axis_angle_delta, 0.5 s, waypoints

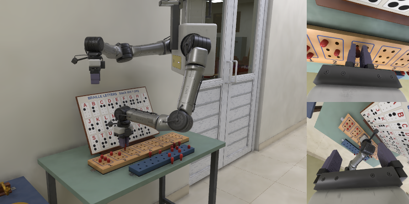R 540 177 396, 0 0 -100, 0 -100 0, 94. L 406 138 38, 0 0 -100, -82 -57 0, 14. Base. Camera 457 1499 581, -15 -96 -22, -99 15 1

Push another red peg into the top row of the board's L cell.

right position: 0.0 0.0 0.0
left position: 0.0 0.0 -2.1; rotation: 0.61 -0.72 -0.33 0.1; gripper: 0.0
base: 0.0 0.0 0.0
